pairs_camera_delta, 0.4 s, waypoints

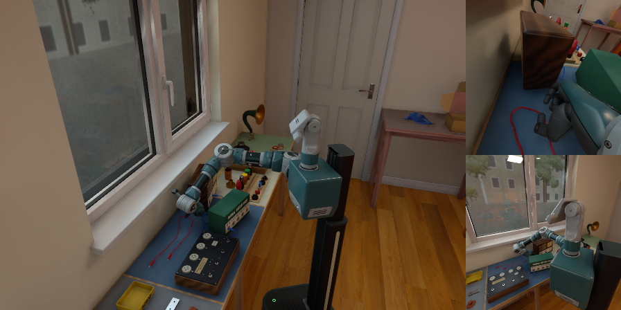R -223 317 1708, -31 69 66, 65 -35 68, 11, tips 17 28 106, 18 65 107, 7 43 74, -10 41 66, -21 39 60. Base. Camera 1084, -1 -90 -45

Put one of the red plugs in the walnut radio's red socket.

position x=-13 y=-13 z=-63 rotation rx=-1.6 ry=-21.1 rz=-13.0 grip=+1 thumb thumb_x=+0 thumb_y=-1 thumb_z=+0 index index_x=+0 index_y=+0 index_z=+0 middle middle_x=+0 middle_y=+0 middle_z=+0 ring ring_x=+0 ring_y=+0 ring_z=+0 little little_x=+0 little_y=+0 little_z=+0 | base forward=+0 left=+0 turn_left=+0.0
